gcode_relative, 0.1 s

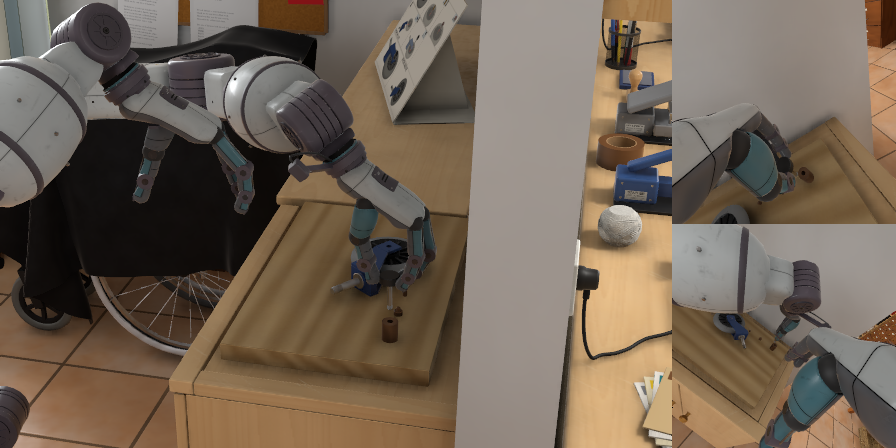R 647 -251 260, 0 0 -100, 100 0 0, 119, tips 21 -14 152, 30 130 154, 6 130 155. L 923 -221 132, 0 0 -100, -99 12 0, 22, tips 21 -35 153, 30 -78 155, 5 -76 154. Camera 984 -1633 916, -9 89 -45, 100 10 0

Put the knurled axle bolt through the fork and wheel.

T1 G91 G1 X0.0 Y0.1 Z0.0
T2 G91 G1 X-1.0 Y16.6 Z1.4 A0.2 B0.1 C6.5 S7.1
